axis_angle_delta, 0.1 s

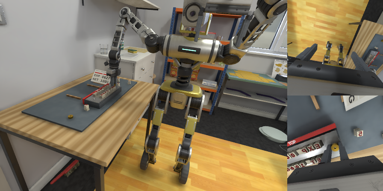R 81 -474 69, 0 -1 -100, -99 13 0, 23. L 458 83 464, 0 0 -100, 0 -100 0, 110. Base. Camera 1000 20 491, -87 -24 -43, -31 95 9

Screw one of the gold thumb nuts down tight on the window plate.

right position: 0.1 0.2 0.0; rotation: 0.02 -0.01 -1.00 26.5; gripper: 2.0
left position: 0.0 0.0 0.0
base: 0.0 0.0 0.0
